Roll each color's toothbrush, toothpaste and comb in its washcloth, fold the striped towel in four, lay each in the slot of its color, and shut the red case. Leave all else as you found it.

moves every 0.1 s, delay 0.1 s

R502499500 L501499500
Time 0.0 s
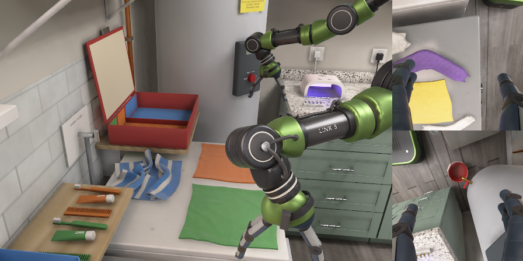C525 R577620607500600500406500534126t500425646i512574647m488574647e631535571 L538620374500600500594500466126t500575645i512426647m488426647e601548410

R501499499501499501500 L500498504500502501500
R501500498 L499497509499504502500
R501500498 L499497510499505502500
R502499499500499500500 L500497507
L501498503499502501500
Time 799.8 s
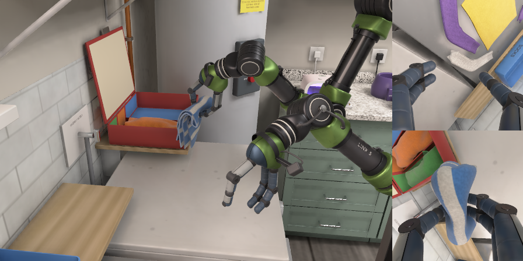C525 R500594504463591518581541459016t500484643i512518646m488517645e602601510 L523606398460588475425453453069t500543645i512458647m488457647e632607410

R492489525504489501500
R492489525504489501500
R492490523504490501500
R495492516
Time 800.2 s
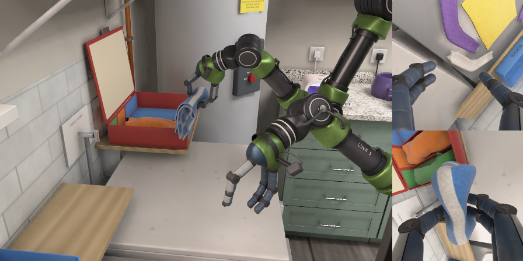C525 R497590513460590517586543471016t500484643i512518646m488517645e601601513 L523606398460588475425453453069t500543645i512458647m488457647e632607410

hold
R500498502501499501500
R501499500
hold
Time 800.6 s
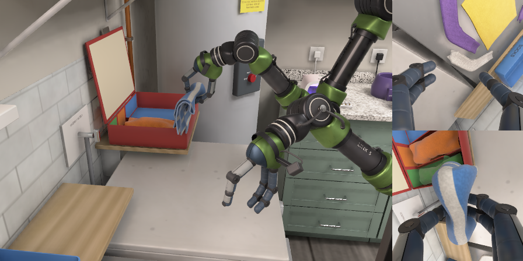C525 R496589516459590517586544475016t500484643i512518646m488517645e600601514 L523606399460588474425453453069t500543645i512458647m488457647e632607410

hold
hold
hold
hold
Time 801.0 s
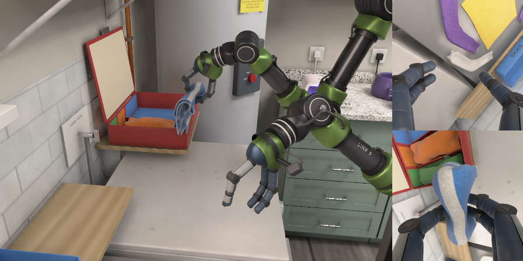C525 R496589516459589517586544476016t500484643i512518646m488517645e600601514 L523606398460588474425453453069t500543645i512458647m488457647e632607410

hold
hold
B500499500
B500493500
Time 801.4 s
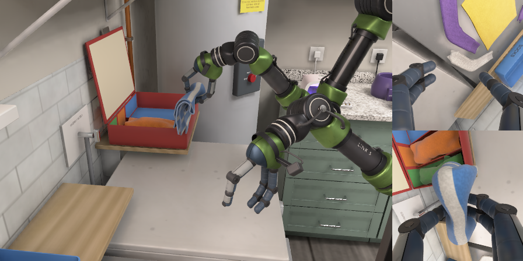C525 R496589516459589517586544476016t500484643i512518646m488517645e600601514 L523606398460588474425453453069t500543645i512458647m488457647e632607410

B499480500
B497465499
B496453499
B496444499
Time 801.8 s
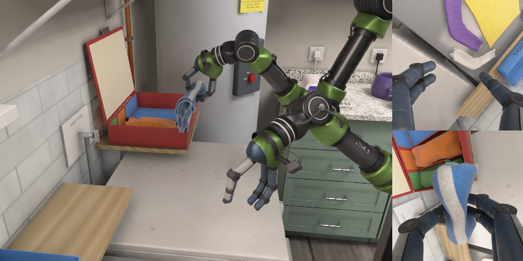C525 R498589524459589518586544476016t500484643i512518646m488517645e603601527 L524607407461588475425453453069t500543645i512458647m488457647e635607422

B496438499
B496436498
B496440499
B497446499
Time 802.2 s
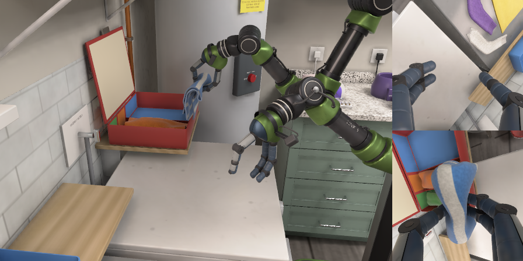C525 R504589552459589517586544475016t500484643i512518646m488517645e609601552 L529606435460588475425453454069t500543645i512458647m488457647e640607448

B497456499
B498468499
B499482500
hold
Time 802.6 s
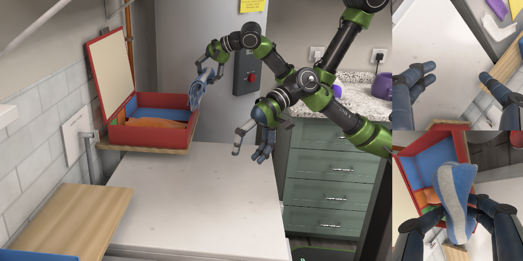C525 R507589570459590517586544475016t500484643i512518646m488517645e611601567 L533606452460588474425453454069t500543645i512458647m488457647e643607462

hold
hold
hold
hold
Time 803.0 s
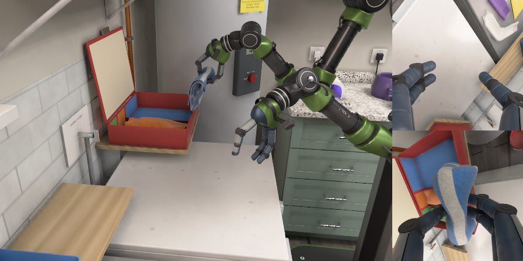C525 R507589568459589518586544475016t500484643i512518646m488517645e611601566 L533606451460588475425453453069t500543645i512458647m488457647e643607462

hold
hold
hold
hold
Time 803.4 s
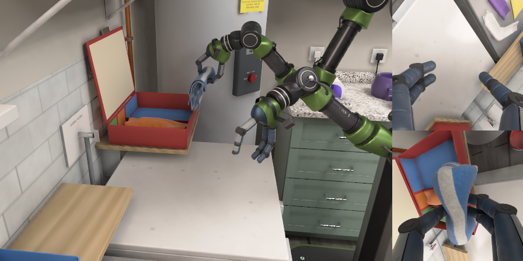C525 R507589569459589517586544475016t500484643i512518646m488517645e611601567 L533606452460588475425453454069t500543645i512458647m488457647e643607462

hold
hold
R492495509
R482492517500499500500
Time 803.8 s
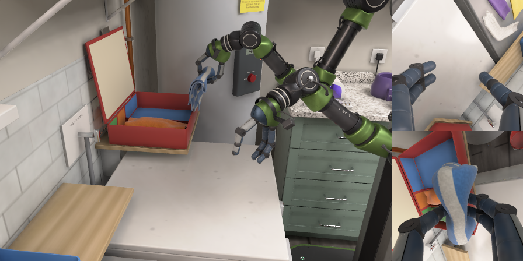C525 R507589569459589517586544475016t500484643i512518646m488517645e611601567 L533606451460588475425453454069t500543645i512458647m488457647e643607462

R473491523
R471492524
R471493523500499500500
R472494522500498500500
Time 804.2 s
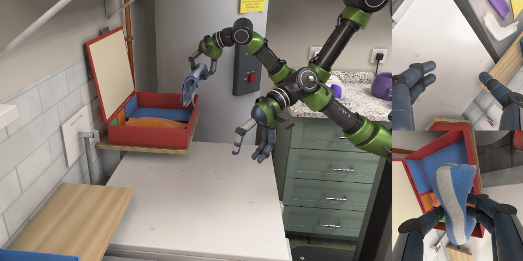C525 R498587576459590517586544475016t500484643i512518646m488517645e602597569 L533606451460588475425453454069t500543645i512458647m488457647e643607462

R472496520
R471497519
R470497517
R470498516
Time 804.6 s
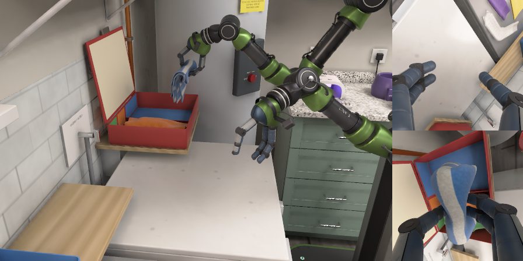C525 R487585583459590516587543476016t500484643i512518646m488517645e594592572 L533606451460588475425453454069t500543645i512458647m488457647e643607462

R468499514501499501500
R467501514501498501500
R465504514
R463506514
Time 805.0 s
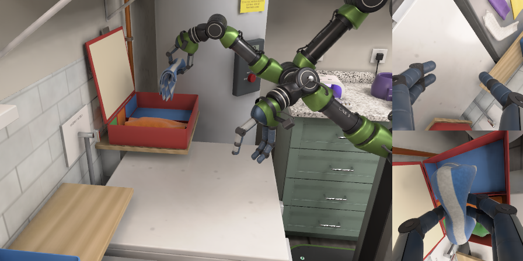C525 R475586589459590516587544477016t500484643i512518646m488517645e587587574 L533606451460588475425453454069t500543645i512458647m488457647e643607462

R462509513500499500500
R462511512
R465513511
R469513509500499501500
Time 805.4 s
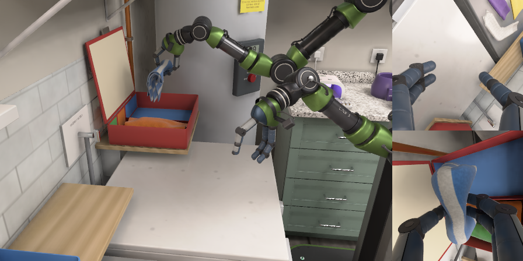C525 R461589593460590516587543478016t500484643i512518646m488517645e578579577 L533606451460588475425453454069t500543645i512458647m488457647e643607462

R474513507
R480514505
R486515504
R490516502
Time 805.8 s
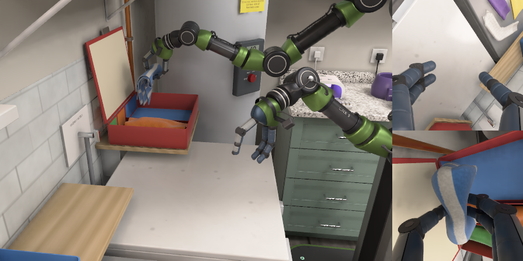C525 R452595596459590516587543478016t500484643i512518646m488517645e574574578 L533606451460588475425453454069t500543645i512458647m488457647e643607462

R492517501
R494519501
R495520501
R496520501
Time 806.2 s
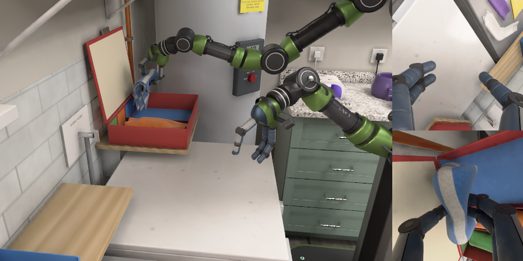C525 R449601596459590516587544478016t500484643i512518646m488517645e573572578 L533606451460588475425453454069t500543645i512458647m488457647e643607462

R497518500
R499517500
R503515500
R507514499
